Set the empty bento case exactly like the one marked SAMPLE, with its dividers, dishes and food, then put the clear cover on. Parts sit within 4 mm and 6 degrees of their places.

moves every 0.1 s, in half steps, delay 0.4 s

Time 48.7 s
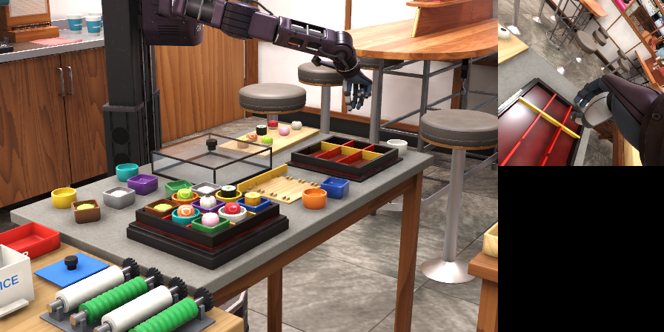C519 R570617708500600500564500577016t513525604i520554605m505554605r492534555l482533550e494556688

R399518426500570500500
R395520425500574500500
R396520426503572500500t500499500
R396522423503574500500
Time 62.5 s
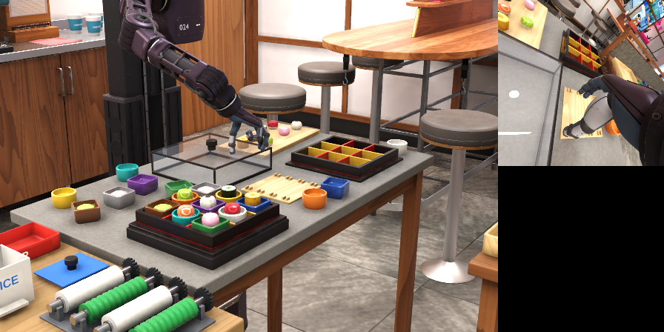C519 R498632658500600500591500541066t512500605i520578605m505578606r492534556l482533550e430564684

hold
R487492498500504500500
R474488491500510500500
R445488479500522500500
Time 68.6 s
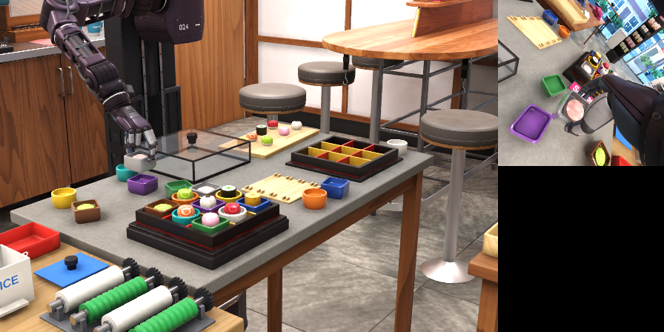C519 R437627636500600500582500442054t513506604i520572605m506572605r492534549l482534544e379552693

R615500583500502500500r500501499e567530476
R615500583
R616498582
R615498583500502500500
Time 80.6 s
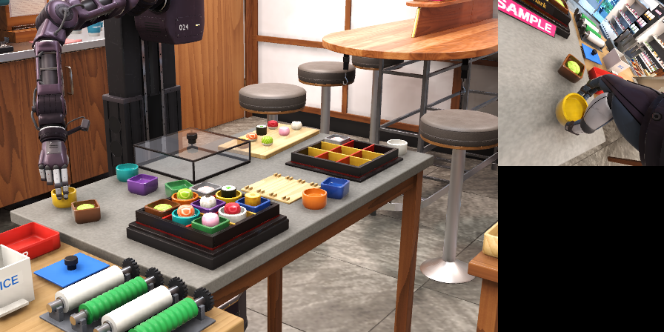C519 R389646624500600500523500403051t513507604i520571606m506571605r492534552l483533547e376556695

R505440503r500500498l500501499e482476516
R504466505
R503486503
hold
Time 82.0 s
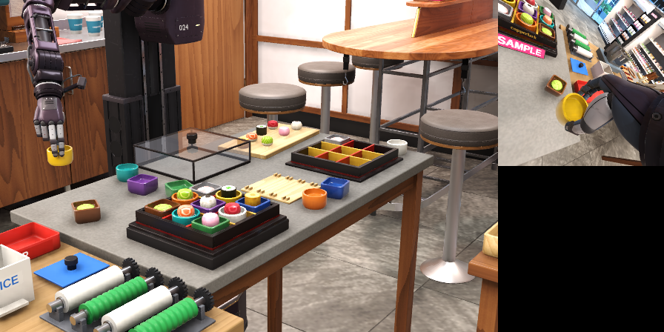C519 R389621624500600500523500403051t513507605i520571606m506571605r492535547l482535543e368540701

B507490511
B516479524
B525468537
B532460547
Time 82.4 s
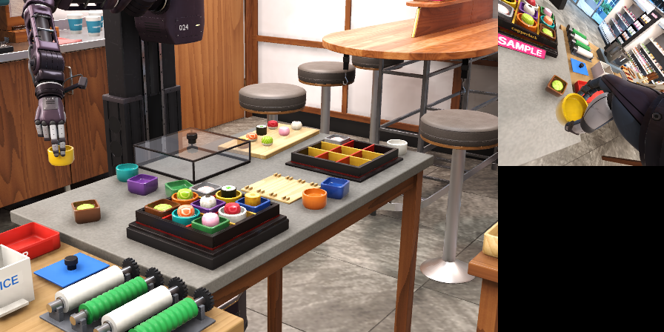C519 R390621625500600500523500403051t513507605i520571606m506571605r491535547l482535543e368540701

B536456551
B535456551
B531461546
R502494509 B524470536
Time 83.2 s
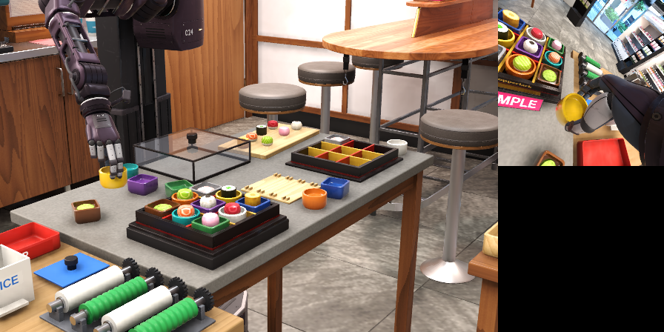C519 R430621586500600500543500410051t512507605i520571606m506571605r491535547l482535543e392539657

hold
hold
hold
hold
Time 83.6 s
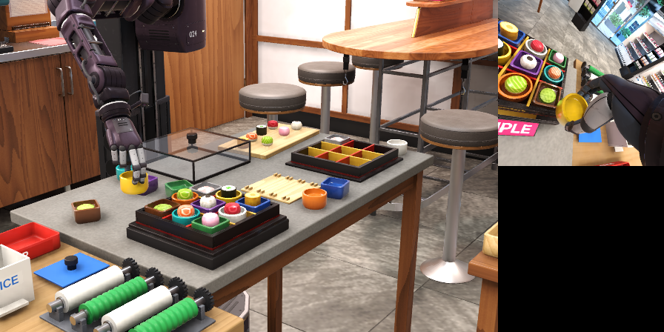C519 R439621580500600500547500412051t512507605i520571606m506571605r491535547l482535543e398539649

hold
hold
hold
hold
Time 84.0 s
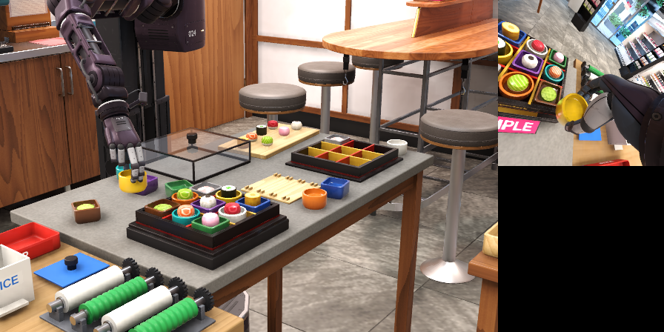C519 R439621581500600500547500412051t512507605i520571606m506571605r491535547l482535543e398540649

R513492512500498500500
R525486526500494500500
R549486550500488500500
R569490570500482500500
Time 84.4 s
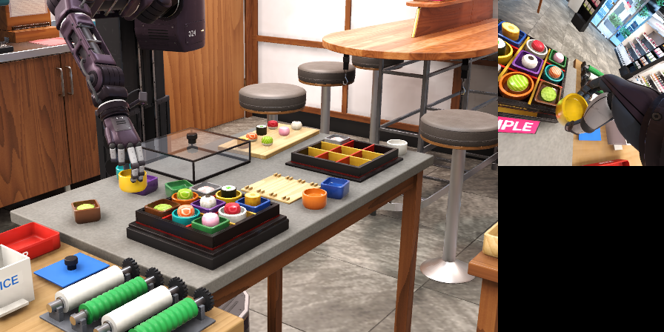C519 R439621581500600500547500412051t512507605i520571606m506571605r491535547l482535543e398540649

R589496587500478500500
R597498596500476500500
R601500601500476500500
R602500599500474500500
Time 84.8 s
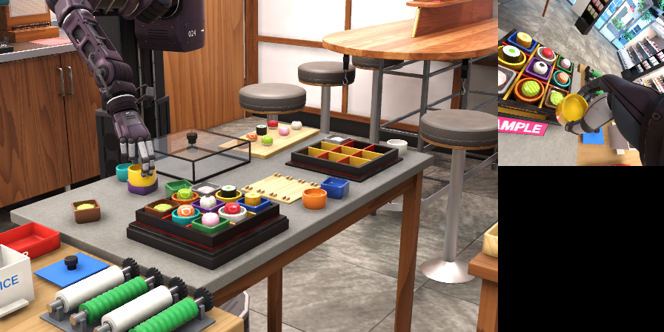C519 R445619587500600500551500414051t512507605i520571606m506571605r491535547l482535543e398537650

R602500599500474500500
R601498598500474500500
R599498599502474499500
R598498598502474499500
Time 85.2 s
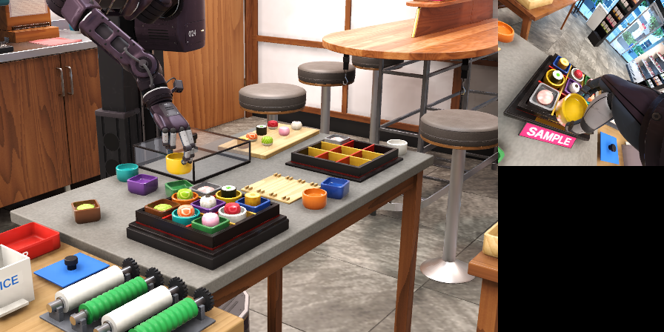C519 R463619605500600500564500423051t512507605i520571606m506571605r491535547l482535543e398538650

R599500599500474500500
R602500599500474500500
R601500598500476500500
R601498598502476499500e584560490
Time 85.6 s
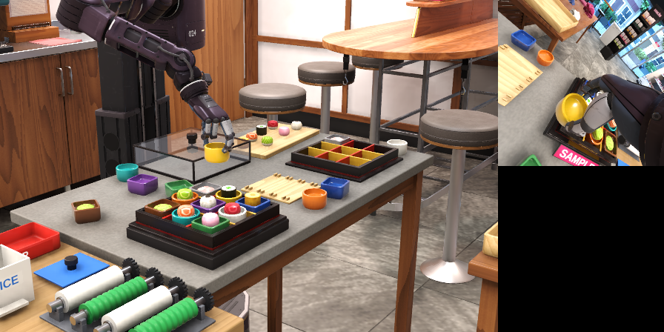C519 R483619624500600500577500436051t512507605i520571606m506571605r491535547l482535543e403544647

R599498599500474500500
R598498598500474500500
R598500598500474500500
R598498598502476499500
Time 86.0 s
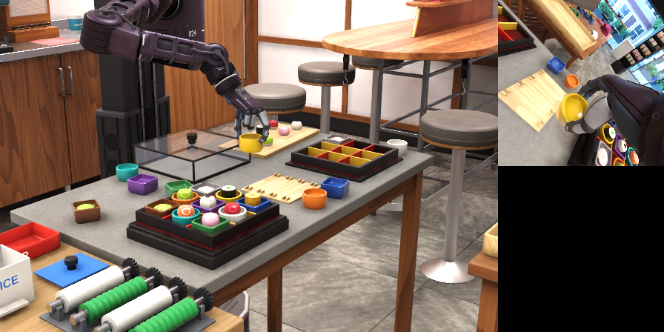C519 R503619643500600500587500450051t512507605i520571606m506571605r491535547l482535543e415557643

R598498598502476499500e610538526
R598498598499474498500e613526532
R598498598499474498500
R599498599499474498500
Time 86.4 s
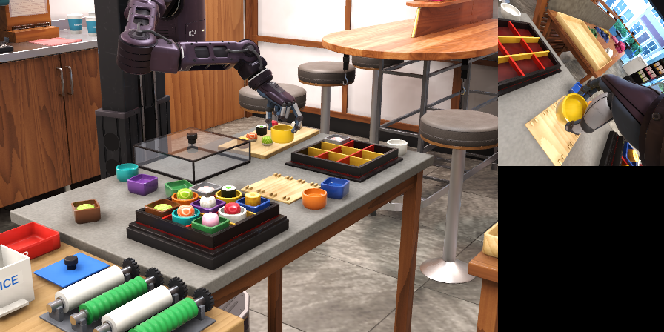C519 R522619662500600500594500466051t512507605i520571606m506571605r491535547l482535543e435568644

R597498599500476500500
R595498597500476500500
R597500599502474499500
R598500598500474497500
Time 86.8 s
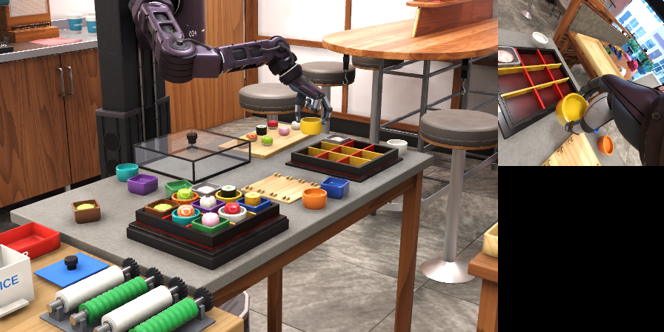C519 R542619681500600500599500483051t512507605i520571606m506571605r491535547l482535543e457575650

R595512595500476497500
R586526587499478498500e577496589
R558552561e549508571
R528568529500494497500
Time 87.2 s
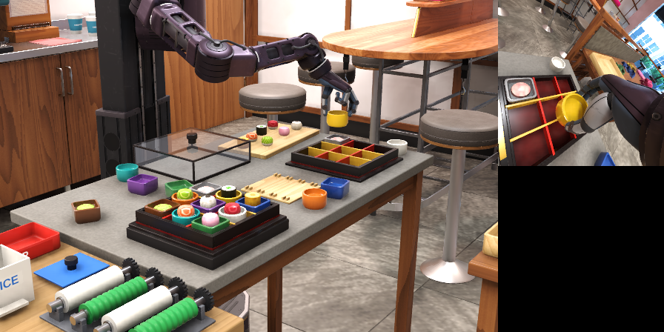C519 R561619700500600500600500500051t512507605i520571606m506571605r491535547l482535543e478577663

R505568506502498499500
R499548498
R497524500
R498508501
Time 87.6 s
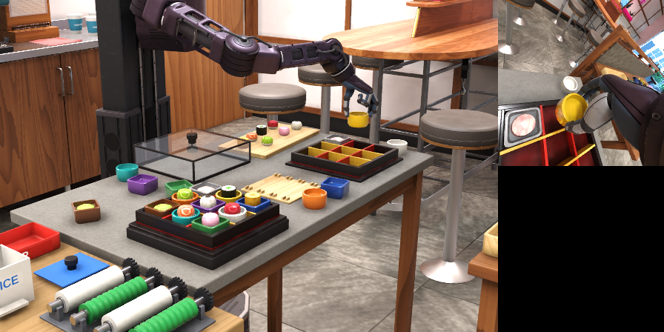C519 R576626715500600500599501512051t512507605i520571606m506571605r491535547l482535543e493577680

hold
hold
hold
hold
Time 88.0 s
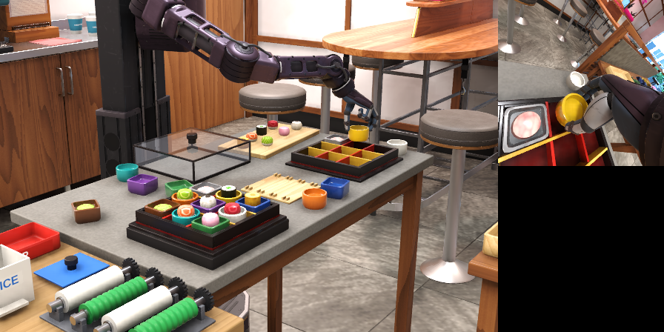C519 R576634715500600500599500513051t512507605i520571606m506571605r491535547l482535543e493582683

R497498503
R496498501
hold
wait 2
R498508501
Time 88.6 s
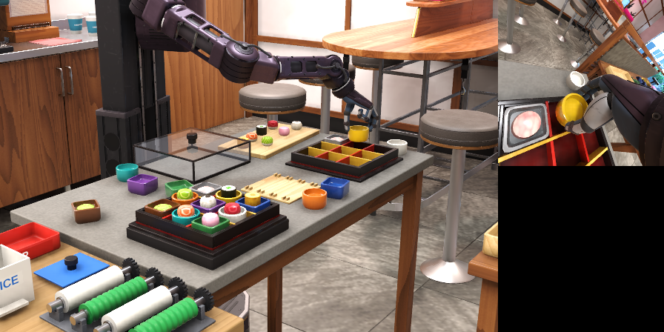C519 R576634715500600500599500513051t512507605i520571606m506571605r491535547l482535543e493582683

R499518498
R499528498
R500532500
R498532501500502500500
R497528503
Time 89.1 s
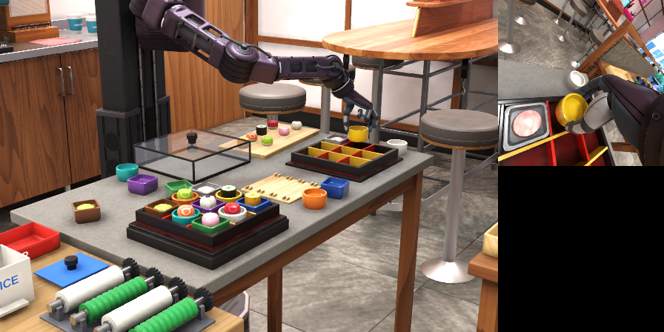C519 R576635715500600500599500513051t512507605i520571606m506571605r491535547l482535543e492582683

R497520503
R500510503
R500504503
hold
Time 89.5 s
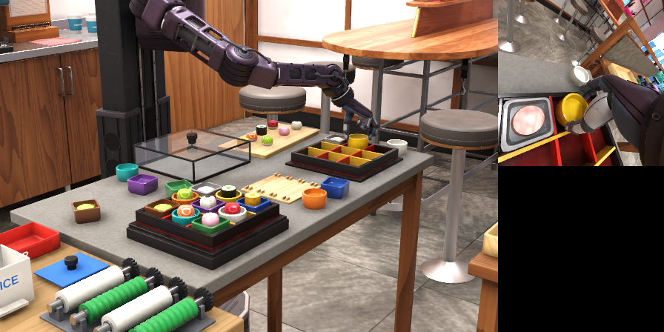C519 R576641714500600500599500513051t512507605i520571606m506571605r491535547l482535543e492585685

hold
R498500501t500509499i500496499m499495499r500501500
Rt500503500i500499500m500498500r500501500
Rt500499500i500501500m500501500r500499500
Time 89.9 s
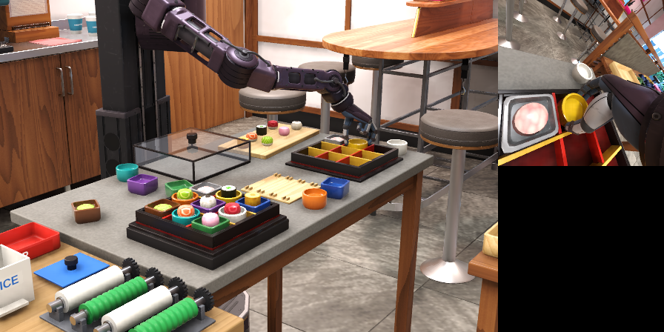C519 R576644714500600500599500512051t512507605i520571606m506571605r491535547l482535543e492586686

Rt500497500i500503500m501503500r500499500
hold
Ri500502500
R498496501t500500501m500502500
R498484501t500501500
R492468497t500501500m499503500r500500501l500500501
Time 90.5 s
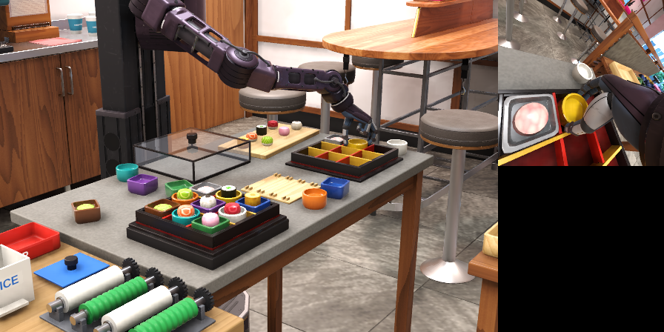C519 R576644714500600500599500512055t512505605i520573605m505572605r491535547l482535543e492586686

R465460481500496500500t500500499r500500503l500500502
R432460458500494500500t500499500i500501500r500499503l500499502
R405474439500492500500r500499505l501498504e422492398
R389486430500490500500t500499500l500499503
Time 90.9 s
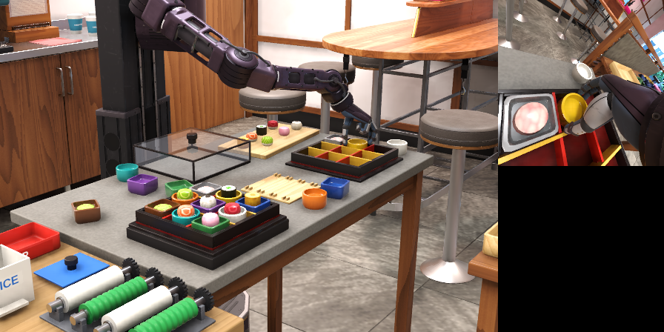C519 R576644714500600500599500512058t512504605i520575605m506574605r491535547l482535543e492586686

R380498426500488503500r500500504l500500503
R380500426500488503500r500500502
R380500426501490502500r500500502
R380500426500490500500l500500501
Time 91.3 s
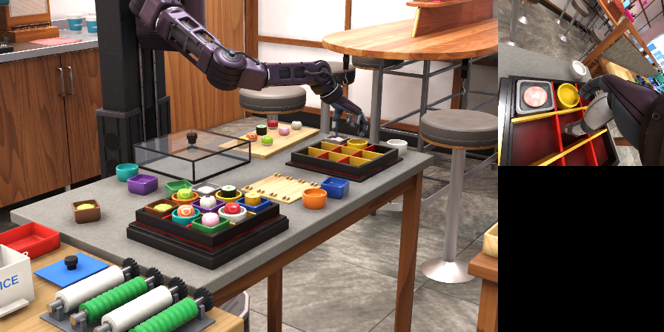C519 R565637707501600500599499516059t512504605i520575605m505576605r492534551l482534546e483585672

R380500426500490500500
R382500425498488501500
R382500425500488503500
R382500428501490502500l501499501
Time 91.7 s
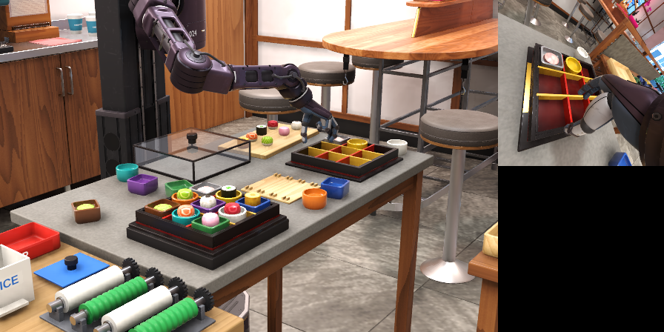C519 R543636692500600500597500523060t512503605i520575605m505576605r492534555l482533549e461582655

R385498428501490502500
R382498425500490500500
R383500427500490500500
R385500428498490501500
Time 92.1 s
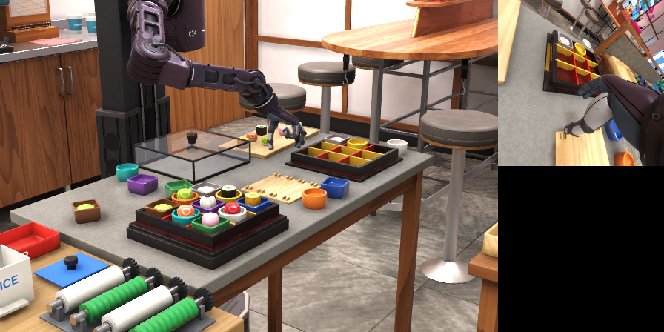C519 R519636677500600499595500530060t512503605i520575605m505576605r492534555l481533549e438573645

R386500427498488501500
R386500427498488501500
R387500428500490500500
R389502430501490502500
